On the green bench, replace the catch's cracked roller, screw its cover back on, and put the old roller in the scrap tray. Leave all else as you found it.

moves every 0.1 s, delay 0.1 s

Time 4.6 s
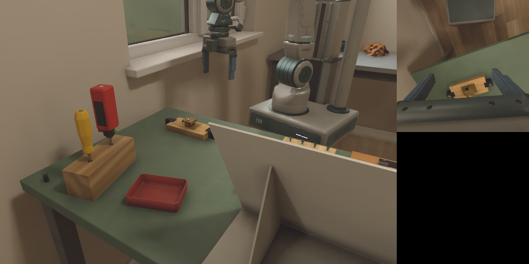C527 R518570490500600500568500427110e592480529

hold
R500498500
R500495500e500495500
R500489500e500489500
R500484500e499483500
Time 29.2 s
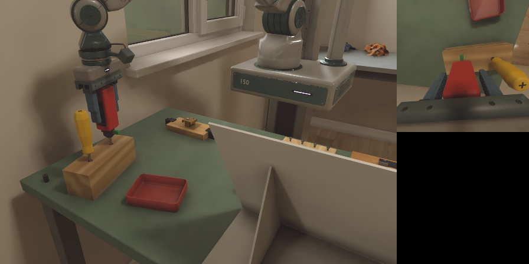C527 R445573410500600500466501406062e512470445

hold
hold
R505499498
R512498496
R524497492
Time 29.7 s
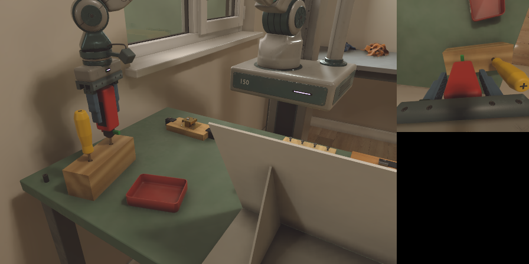C527 R446573409500600500466501406062e513470445

R533497492500500501528
R532499502502500507500
R527503514505500512500
R520509520505500514500
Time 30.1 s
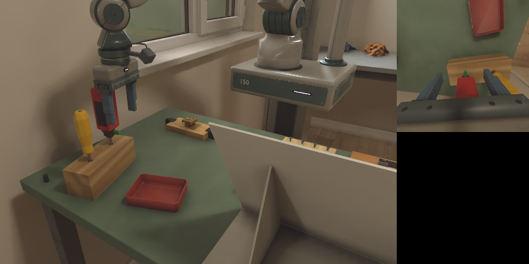C527 R457572408496600501466500406090e522463443

R513515520505500513500
R504523515503500508500
R496528509
R490523506
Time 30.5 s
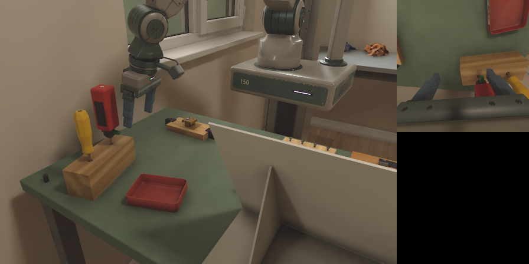C527 R463580416479597507466500406090e530461438

R488513505
R490505504
R491501503
R492500503
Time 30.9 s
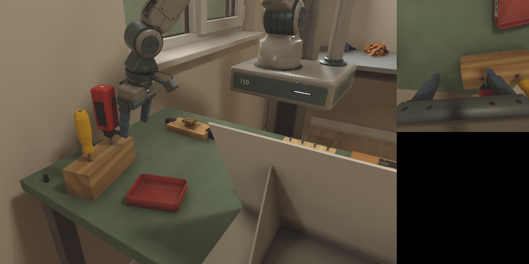C527 R458585418479597508466500406090e526464438

R493500503
R495500502
hold
hold
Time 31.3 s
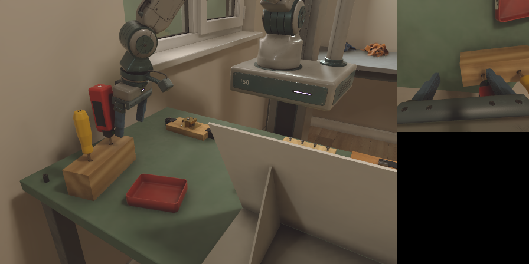C527 R456585419479598507466500406090e525465439

hold
hold
R506498498
R513497497500500500462
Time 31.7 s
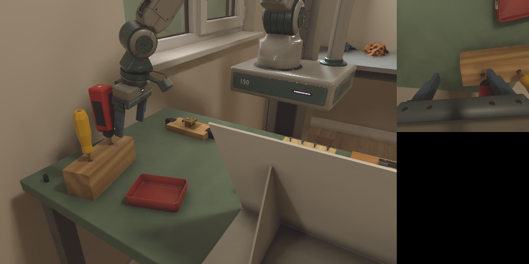C527 R457585418479597508466500406090e525464438

R521496498501496500500
R525497503501492499500
R523499511501487498500
R518502518501484497500
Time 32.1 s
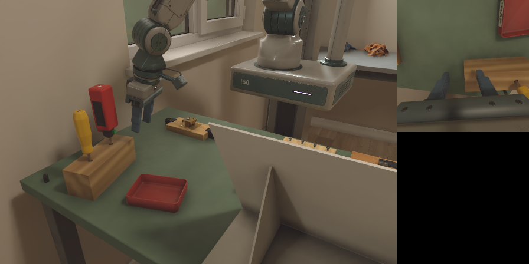C527 R466584420479598506477501403052e530459440

R515504522501482497500
R514505523501481496500
R515504523501481496500
R514504523501481496500
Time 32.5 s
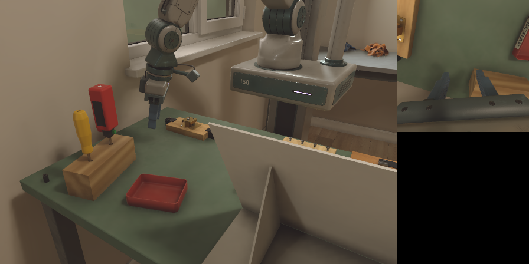C527 R472585429483599503504503400052e526454449

R514504523501481497500
R515504524501481497500
R515504524501481496500
R515504524501481496500
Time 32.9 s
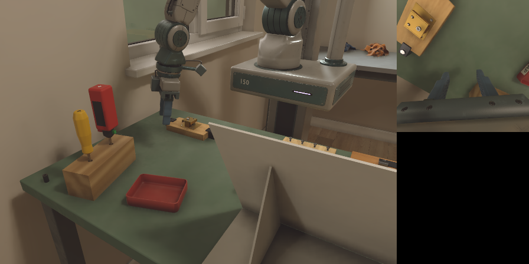C527 R478587438486599500529504404052e523451456

R514504523501481496500
R515504523501481497500
R515505524502481497500
R515505524502481497500
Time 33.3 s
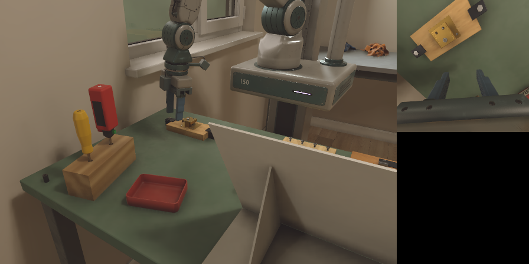C527 R484589448492600499554503416052e519449466

R515504524501482496500
R515504524501482496500
R513503522501482497500
R512503519501484497500
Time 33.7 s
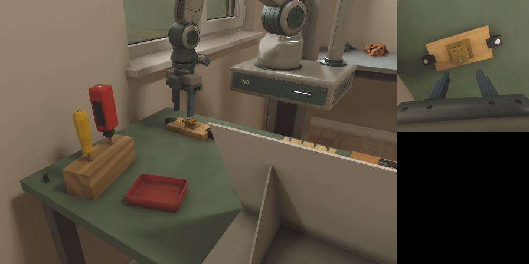C527 R491591459497600499577502437052e515448476

R509503514501489498500
R506502510501493498500
hold
hold
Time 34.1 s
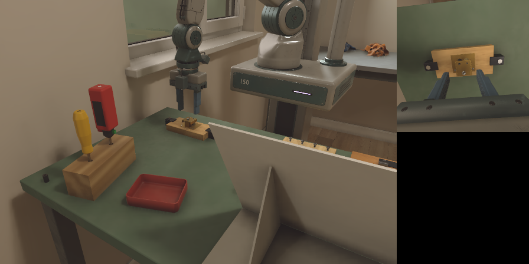C527 R494591463500600500584500446052e514448478

hold
hold
hold
R500505500
R501511500
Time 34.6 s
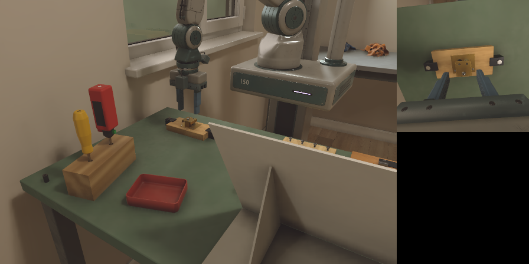C527 R494592463500600500584500446052e514449478

R501515500
R500516500
R500515500
R500512500
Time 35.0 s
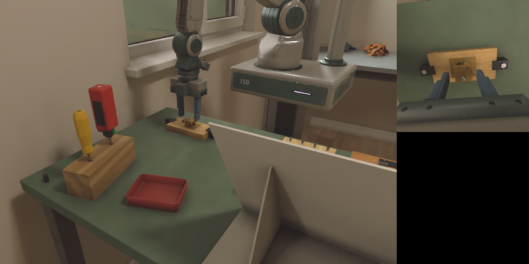C527 R494598463500600500584500446052e510452475

R500506500
R500502500
hold
R501500500500500501493
hold
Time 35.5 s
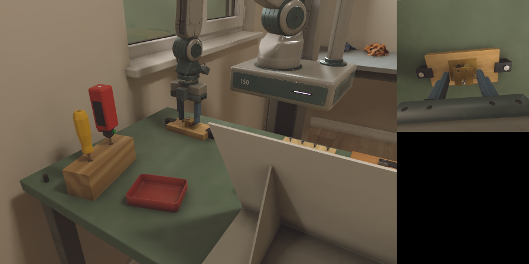C527 R494600463500600500584500446052e508455473

R500499500500500500493
R499500500500500500493
R500500500500500500493
R501500500500500500493
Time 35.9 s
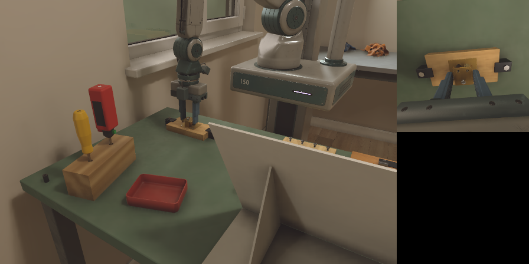C527 R494600463499600500584500446036e509455473

hold
hold
R500500500500500500493
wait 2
R500496500
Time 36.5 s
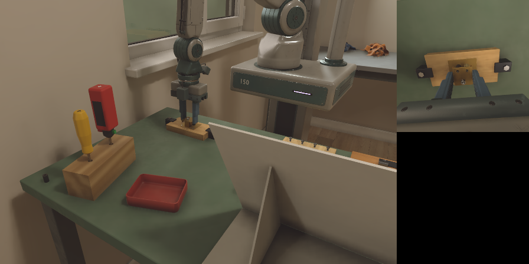C527 R494600463499600500584501446035e509455473

R500491500
R500487500
R499485498
R491484487500500499500
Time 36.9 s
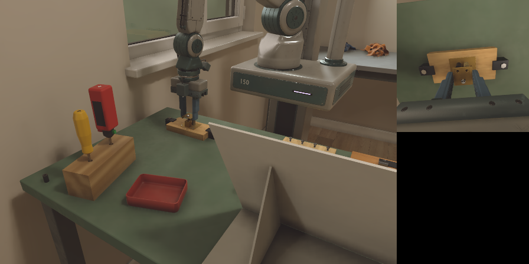C527 R494595463499600500584501446035e512451475

R483487474
R476496462
R474508459
R482525472
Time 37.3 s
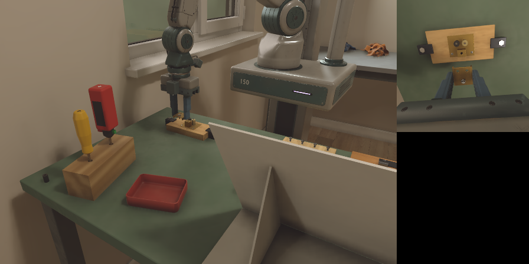C527 R486593451500600500584500446035e512451474

R493538489
R499536499
R500524501
R500514500500500501500
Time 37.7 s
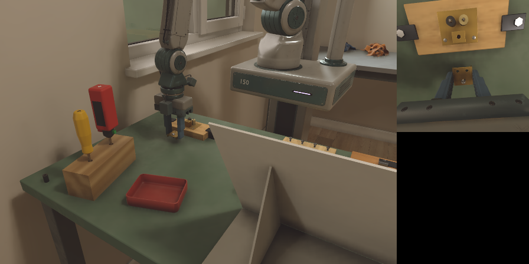C527 R483607446500600500584500446035e503464465

R500508501
hold
hold
hold
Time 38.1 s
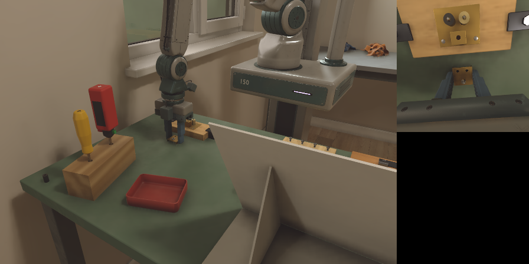C527 R483609446500600500584500446035e503466463

hold
R500500500500500500515
hold
hold
hold
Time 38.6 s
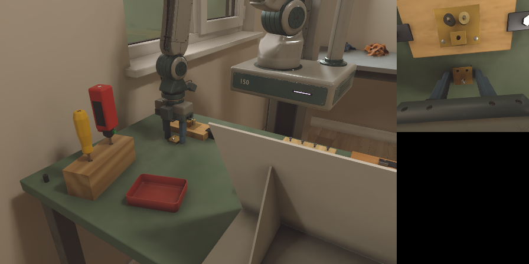C527 R483609446500600500584500446050e503466463

R500499500
R501494500
R501489500500501500500
R501483500500505500500
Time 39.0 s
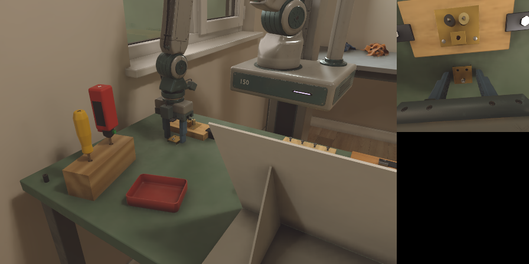C527 R483608446500600500584500446050e503465464

R500479500500510500493
R501476502500515500500
R503475504500517500493
R506476507500518500500
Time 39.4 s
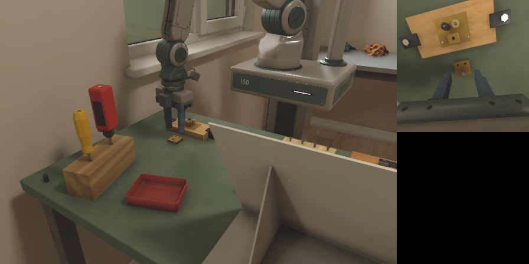C527 R484599447499600500574500433036e508459466

R509478509500518500493
R514485515500518499500
R516493519500518499492
R515499518500518500500
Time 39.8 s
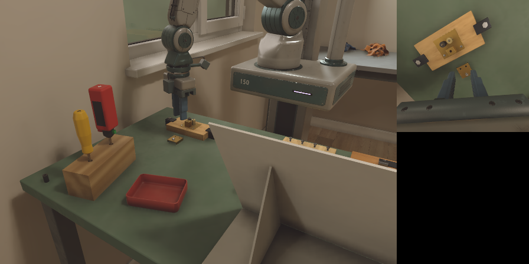C527 R489591453500600500551500414021e516450471

R513501515500518500500
R513503515500519500500
R512504516500518500500
R513504515500516500500
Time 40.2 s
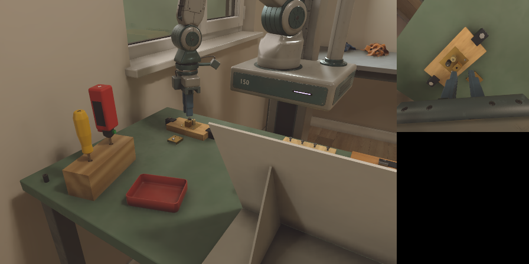C527 R494592460500600500526500404021e517449471

R512504514500514500500
R509503510500511500500
R506502507500507500500
hold
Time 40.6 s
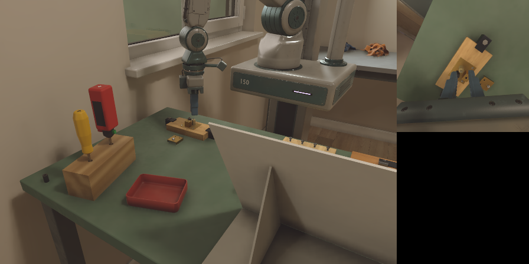C527 R498593464500600500510500401021e517448472

R501501501
hold
hold
hold
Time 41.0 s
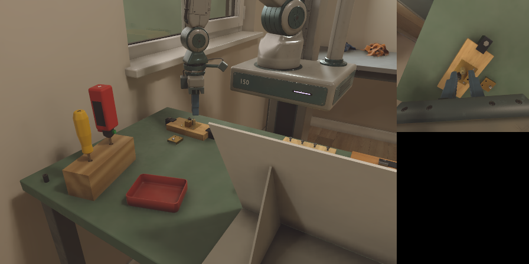C527 R499593464500600500510500400021e516449472

hold
R500505500
R500511501
R500515501
R500516500
R500514500
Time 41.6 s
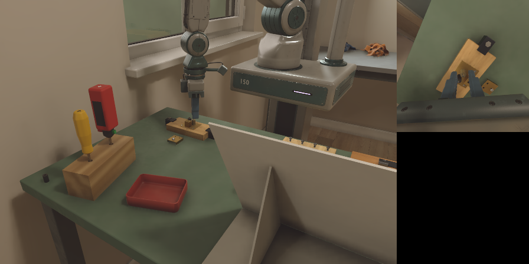C527 R499597465500600500510500400021e513452471

R500511500
R500506500
R500502500
hold
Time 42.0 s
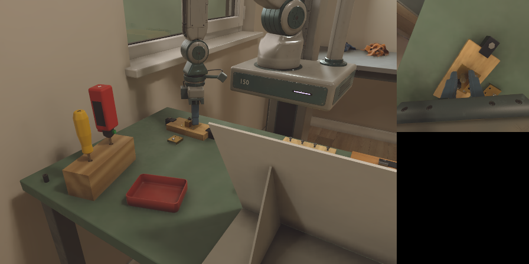C527 R499602464500600500510500400021e509456470

R500500500500500500493
hold
R500500500500500500495
hold
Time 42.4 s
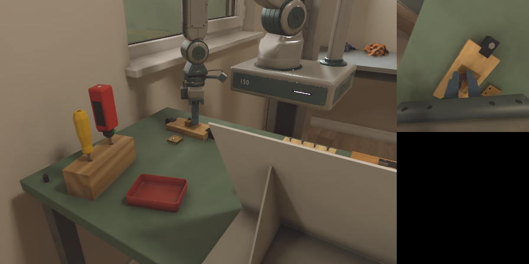C527 R499602464500600500510500400014e509456470

R500500500500500500496
hold
R500500500500500500496
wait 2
R500495500
R500490500
R501485500
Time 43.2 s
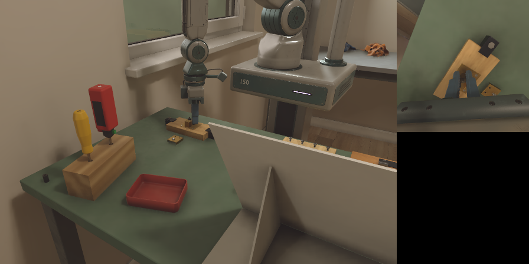C527 R499600464500600500510500400011e511454470

R501483500
R500480500
R500478496500499499500
R499478483500497499500
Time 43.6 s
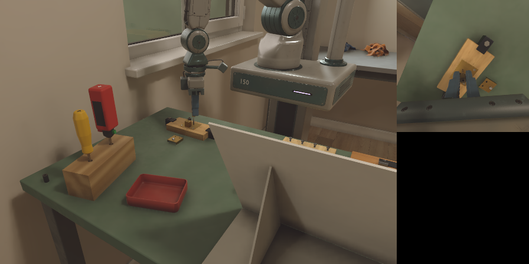C527 R499593464500600500510500400011e516449472

R498481467500497500500
R497490454501497500500
R497499449501497500500
R496506447500496500500
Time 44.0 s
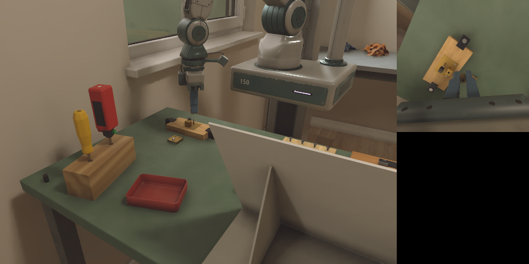C527 R498587447500600501515501401011e525446463

R497508448499495500500
R497508448499495500500
R497509448500496500500
R496510447500496501500
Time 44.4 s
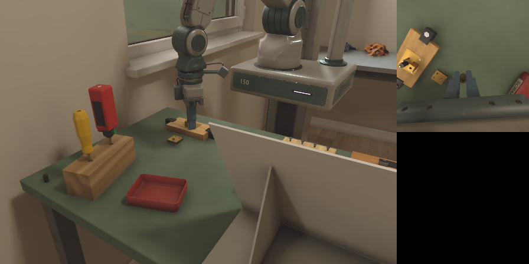C527 R497591425500600501521501402011e526453450

R496510448499496501500e500520475
R497509453499497500500
R497507459499497500500
R499505470
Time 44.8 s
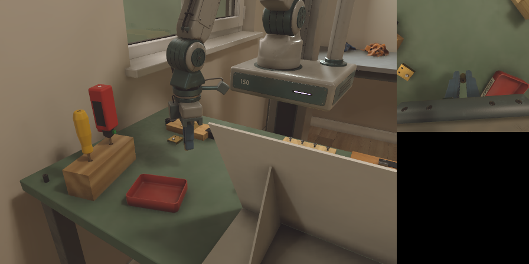C527 R495595405500600500526500404011e527462440

R500503481500498500500
R499502492500499500500
hold
R500500500
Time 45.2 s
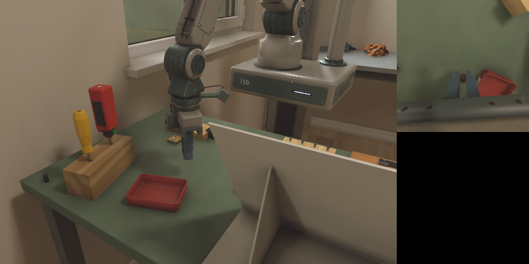C527 R495596399500600500528500404011e527464438

hold
B501500500
B509500500
B524500500
B540500500
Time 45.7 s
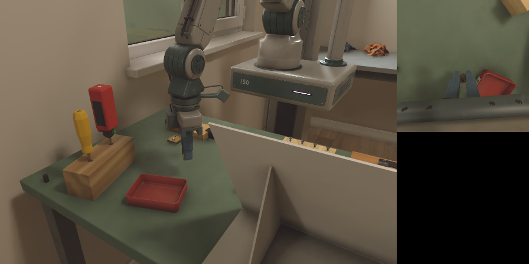C527 R495595399500600500528500404011e526464437

B549500501
B549500501
B541500501
B526500501
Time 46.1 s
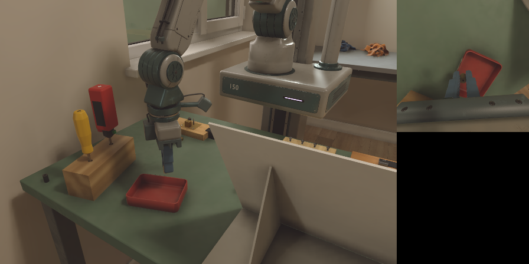C527 R483596384500600500528500404011e515464422

hold
hold
hold
hold
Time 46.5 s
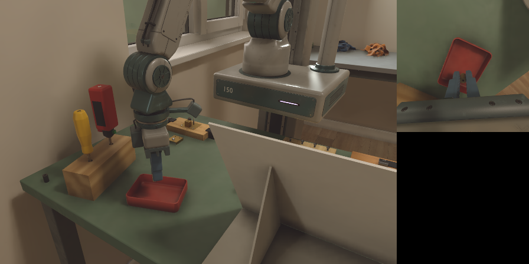C527 R480596379500600500528500404011e511464417

hold
hold
R500504500 B500500500
R500510500
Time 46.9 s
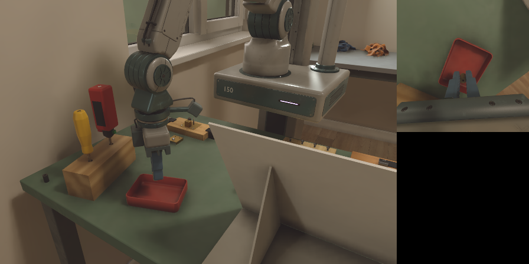C527 R479596379500600500528500404011e511464417

R501518500
R502522500
R501520500
R500514500
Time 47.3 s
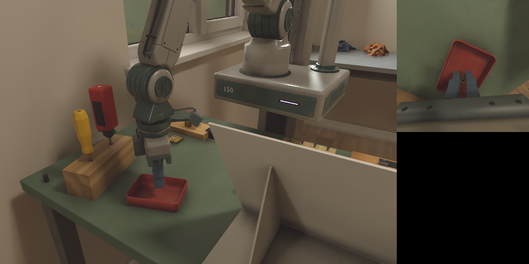C527 R480602379500600500528500404011e509468414

R500508500
R500505500
R500503500
hold
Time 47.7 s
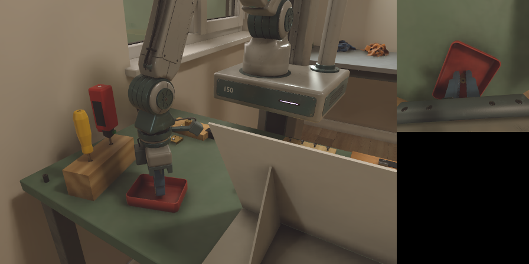C527 R480607379500600500528500404011e508472413

hold
hold
R500499500500500500515
hold
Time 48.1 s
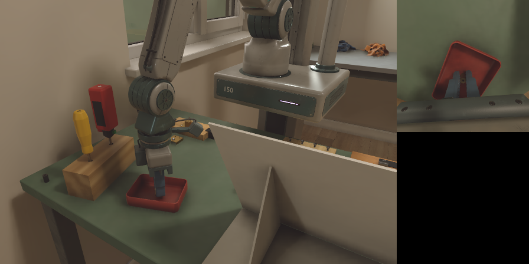C527 R480607379500600500528500404015e508472413

hold
hold
R500497500
R500491500
R499479500
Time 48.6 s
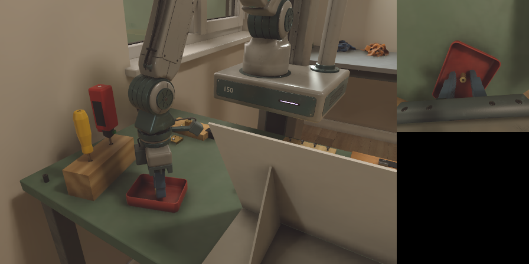C527 R480606379500600500528500404026e508471413

R496465501500498500500
R490456503500496500500
R482452505500496500500
R475451506500495500500
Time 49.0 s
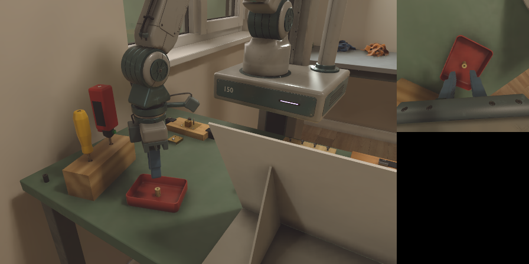C527 R476588380500600500532500405026e511460421

R472451507500495500500
R472452507500495500500
R472452506500495500500
R471453506501495500500
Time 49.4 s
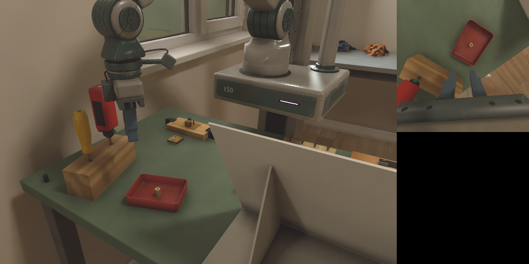C527 R464568382499600499539500408026e511452431

R468455507501495500500
R463460509500495500500
R458465510500494500500
R453473511500494500500
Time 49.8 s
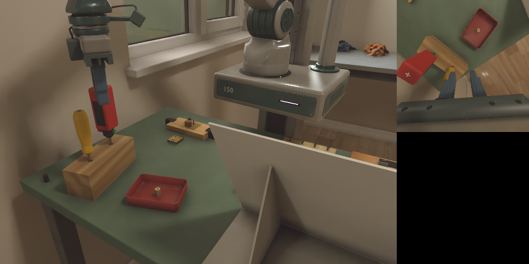C527 R451552385499600500545500411026e510450436

R450481511500494500500
R447489511500495500500
R446497512500495500500
R447508512500495500500
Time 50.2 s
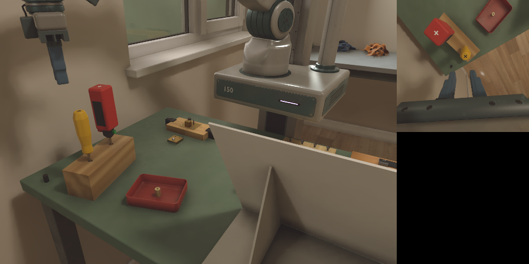C527 R427545390500600500553500415026e496459438

R451520511500494500500
R459533509500493500500
R470544506500493501500
R481551504500494501500
